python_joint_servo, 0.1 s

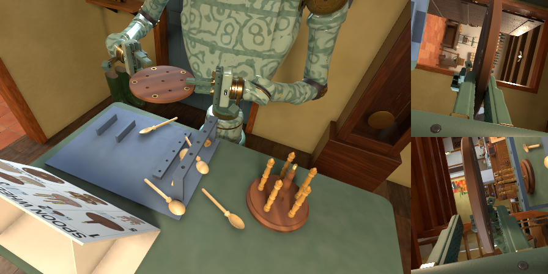R joints -33 38 10 127 -69 57 -15, 291 -190 224, 43 90 1, 0 0 -100, 44. L joints -10 16 -29 128 85 -46 -137, 300 -40 222, 34 -94 0, 1 0 100, 12. Torso joints 469. Camera 833 224 581, -68 -25 -69, -41 91 6
right.servo_j([-0.569, 0.662, 0.168, 2.218, -1.202, 1.002, -0.265])
right.gripper.move(0.044)
left.servo_j([-0.178, 0.272, -0.508, 2.228, 1.482, -0.807, -2.390])
left.gripper.move(0.012)
torso.move(0.469)

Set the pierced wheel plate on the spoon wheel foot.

right.servo_j([-0.603, 0.664, 0.213, 2.209, -1.177, 1.041, -0.303])
left.servo_j([-0.189, 0.277, -0.487, 2.229, 1.520, -0.816, -2.415])
left.gripper.move(0.000)
